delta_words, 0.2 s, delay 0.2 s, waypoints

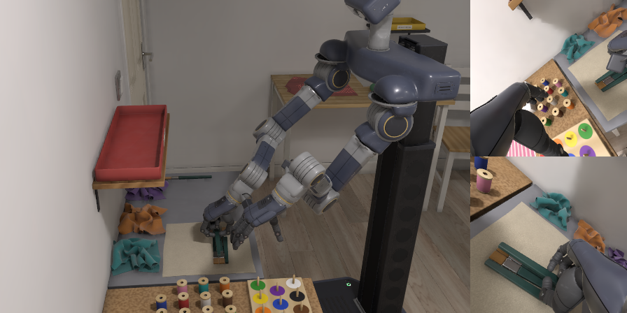R -55 913 1272, 0 100 1, -100 0 -9, 3, tips 17 33 106, 18 59 109, 7 44 65, -10 41 57, -22 41 52. L 61 760 1051, 0 100 0, 100 0 9, 96, tips 15 12 123, 21 -106 124, 4 -106 125, -13 -107 122, -28 -104 102. Base. Camera 942, 0 44 90, 100 0 0

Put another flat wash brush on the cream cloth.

R down 14 near 1 tipaway 0 close 3t500503498i501494497m500500500r500500500l501499501 L right 0 tipaway 0
